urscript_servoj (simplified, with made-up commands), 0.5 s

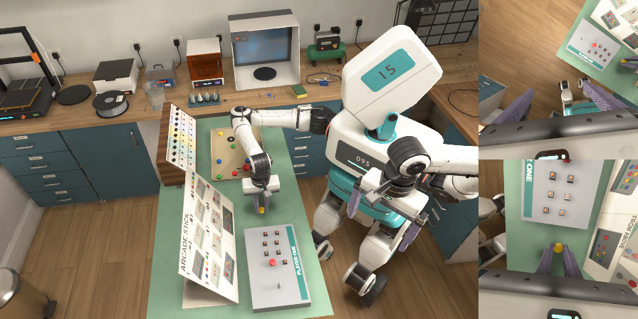R joints 88 56 -80 118 -87 98 11, 398 -234 910, 0 0 -100, 77 -63 0, 23. L joints 157 23 -128 77 -33 104 -141, 404 176 1224, 0 0 -100, 0 -100 0, 128. Torso joints 305. Base. Camera 924 288 1951, -45 -53 -72, -71 70 -7
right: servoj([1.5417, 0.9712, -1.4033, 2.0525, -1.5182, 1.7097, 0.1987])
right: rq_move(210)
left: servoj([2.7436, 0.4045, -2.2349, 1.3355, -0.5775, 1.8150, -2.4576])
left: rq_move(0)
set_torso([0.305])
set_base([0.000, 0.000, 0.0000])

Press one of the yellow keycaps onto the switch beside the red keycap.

right: servoj([1.5525, 0.5776, -1.4244, 1.6623, -1.5792, 1.7041, 0.1963])
right: rq_move(254)
set_base([0.000, 0.000, -0.0001])
